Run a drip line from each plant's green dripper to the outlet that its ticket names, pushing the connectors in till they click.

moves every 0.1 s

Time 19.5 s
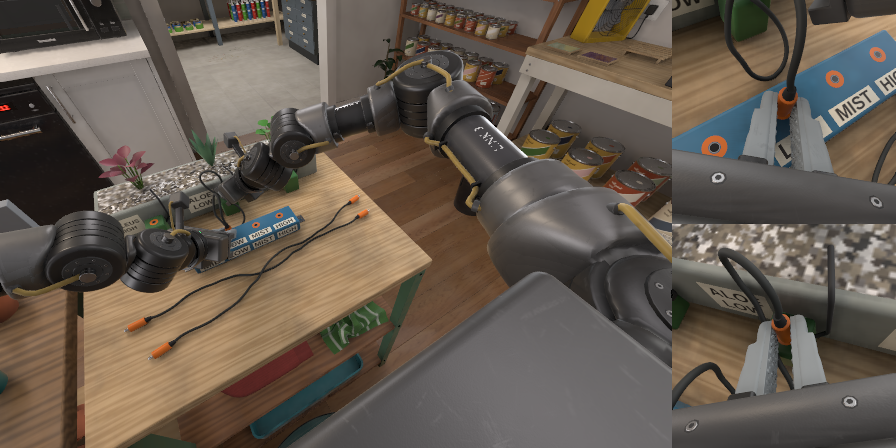C548 R428618378434563540551500586012e533551359 L436623350514562577598500482012e373557268

L499502503
R499501503 L499500503
R499500503 L499499503
R499499503 L499498503
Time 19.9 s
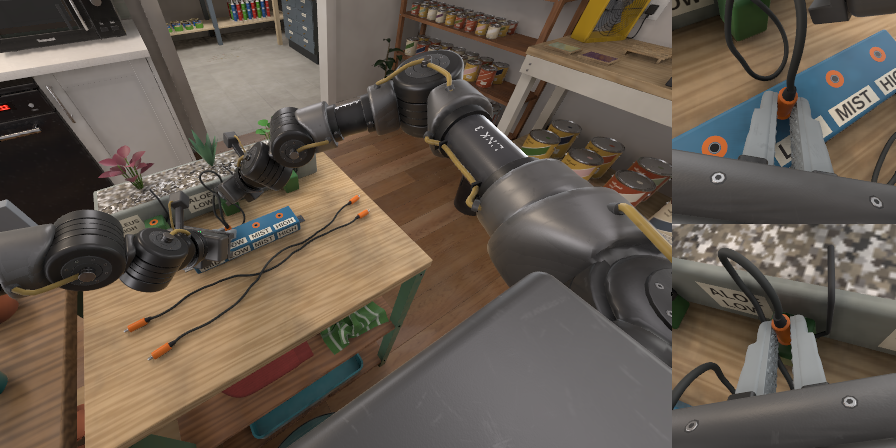C549 R428618378434564539551501586012e533550359 L436623349514563577598500482012e373557267

R499498503
hold
hold
R500498502501501500510 L498498502501499500514
R500498502501501500509 L498498501
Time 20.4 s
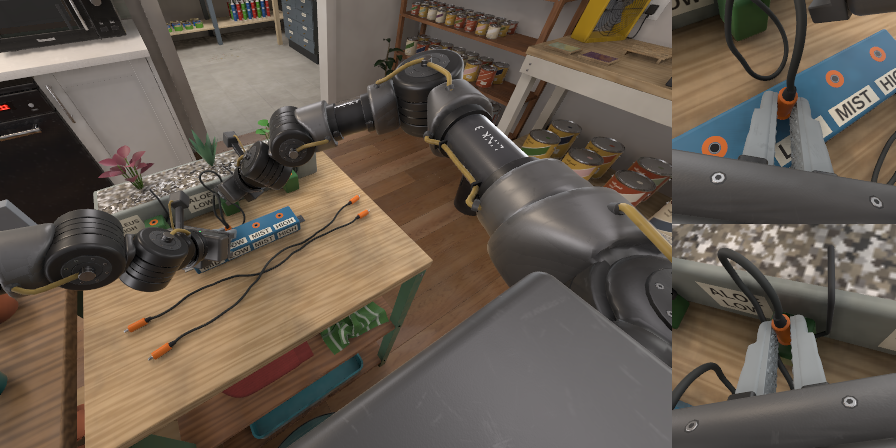C549 R428618378434564539551500586012e533550359 L436623349514563576598500482012e373557267

R501498501 L498498500
R504499498501500501500 L498497497
R512495494 L497494488
R523489490501500499500 L496490479500500502500
